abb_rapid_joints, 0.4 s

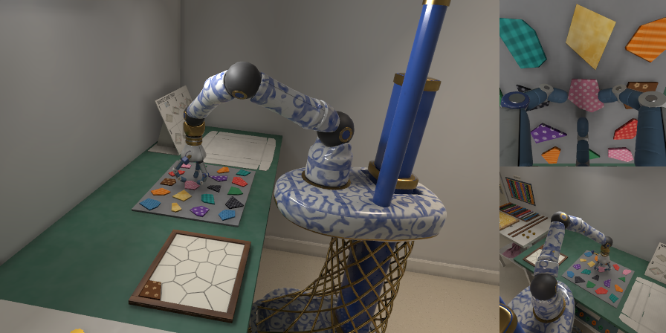R joints -17 62 -58 102 65 57 -23, 496 -180 29, 0 2 -100, 70 -71 -1, 49, tips 0 -33 133, 29 16 133, -27 16 133. Torso joints 549. Base. Camera 458 964 594, -13 -91 -40, -99 11 9
MoveAbsJ [-17.2,62.4,-57.7,101.6,64.9,57.1,-23.1], vmax, fine, tool0;
g_MoveTo 48.7;
Set_thumb [0.0,-32.6,133.0];
Set_index [28.5,16.1,133.1];
Set_middle [-27.5,15.9,132.6];
Set_torso [548.9];
Set_base [0.0,0.0,0.0];

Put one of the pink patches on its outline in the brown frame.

MoveAbsJ [-16.5,63.7,-56.4,101.0,65.9,56.1,-22.8], vmax, fine, tool0;
g_MoveTo 58.2;
Set_thumb [0.0,-36.6,139.0];
Set_index [32.5,19.1,140.1];
Set_middle [-32.5,18.9,139.6];
Set_base [0.2,0.1,0.0];
